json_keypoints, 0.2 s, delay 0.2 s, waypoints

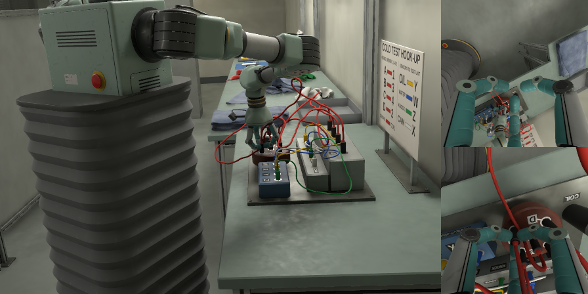R 511 -124 85, 8 -1 -100, 97 -22 8, 10, tips 0 -13 131, 12 6 132, -11 7 132. L 473 293 411, 26 4 -97, 74 64 22, 22, tips 0 19 133, 16 -9 133, -17 -10 133. Base. Camera -751 -934 561, 75 59 -29, 60 -80 -8
{"right": {"points": [501.8, -122.5, 205.0, 496.5, -120.6, 84.1, 525.9, -127.2, 86.5], "thumb": [0.0, -12.5, 131.4], "index": [12.1, 6.5, 131.5], "middle": [-11.0, 7.3, 131.7]}, "left": {"points": [441.9, 288.1, 527.1, 488.3, 306.7, 415.9, 457.2, 279.8, 406.5], "thumb": [0.0, 19.2, 132.8], "index": [16.3, -9.1, 132.8], "middle": [-16.8, -9.7, 132.8]}, "base": [0.0, 0.0, 0.000]}

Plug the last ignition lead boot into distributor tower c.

{"right": {"points": [500.6, -122.8, 202.2, 499.3, -122.2, 81.8, 518.8, -126.5, 83.2], "thumb": [0.0, 4.6, 118.4], "index": [-12.0, -6.8, 109.6], "middle": [13.0, -7.1, 108.9]}, "left": {"points": [443.1, 287.1, 526.9, 489.6, 306.0, 415.8, 458.0, 278.7, 406.2], "index": [16.6, -9.2, 132.9], "middle": [-16.7, -9.7, 132.8]}, "base": [0.0, -0.1, 0.001]}
